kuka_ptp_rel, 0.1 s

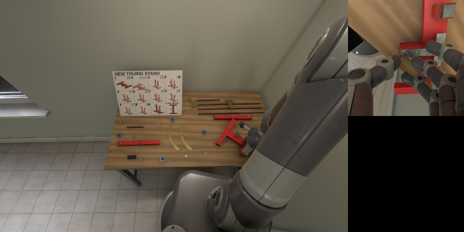R joints 9 24 -16 137 11 25 -13, 388 -149 99, 0 0 -100, 84 -54 0, 16, tips 0 -20 176, 30 41 178, 0 19 178, -30 2 172. Torso joints 853. Base. Camera 9 172 860, 54 12 -83, 22 -98 0

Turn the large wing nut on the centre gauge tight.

PTP_REL {A1 2.88, A2 -0.19, A3 3.08, A4 0.03, A5 -3.47, A6 -0.30, A7 -9.06}
GRIP(16.0)
